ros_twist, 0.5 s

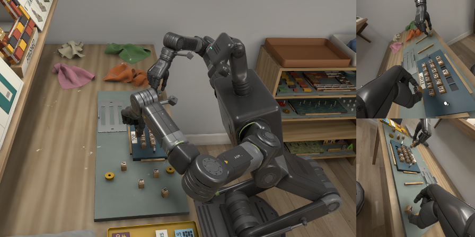R 368 -287 63, 0 0 -100, 71 71 0, 18, tips 15 23 124, 15 71 126, 6 43 74, -10 40 66, -21 39 59. L 492 46 102, 0 0 -100, -21 98 0, 6, tips 15 -31 124, 16 -59 126, 6 -45 62, -10 -43 56, -22 -42 51. Base. Camera 592 1049 894, -19 -79 -58, -98 18 8

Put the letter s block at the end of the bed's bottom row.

right_twist: {linear: {x: 0.000, y: 0.000, z: 0.000}, angular: {x: 0.00, y: 0.00, z: 0.00}}
right_gripper: {position: 0.018}
right_thumb: {thumb_x: 0.000, thumb_y: 0.000, thumb_z: 0.000}
right_index: {index_x: 0.000, index_y: 0.000, index_z: 0.000}
right_middle: {middle_x: 0.000, middle_y: 0.000, middle_z: 0.000}
right_ring: {ring_x: 0.000, ring_y: 0.000, ring_z: 0.000}
right_little: {little_x: 0.000, little_y: 0.000, little_z: 0.000}
left_twist: {linear: {x: -0.086, y: 0.005, z: 0.000}, angular: {x: -0.01, y: 0.01, z: -1.67}}
left_gripper: {position: 0.000}
left_thumb: {thumb_x: 0.000, thumb_y: 0.000, thumb_z: 0.000}
left_index: {index_x: 0.000, index_y: 0.000, index_z: 0.000}
left_middle: {middle_x: 0.000, middle_y: 0.000, middle_z: 0.000}
left_ring: {ring_x: 0.000, ring_y: 0.000, ring_z: 0.000}
left_little: {little_x: 0.000, little_y: 0.000, little_z: 0.000}
cmd_vel: {linear: {x: 0.000, y: 0.000}, angular: {z: 0.000}}
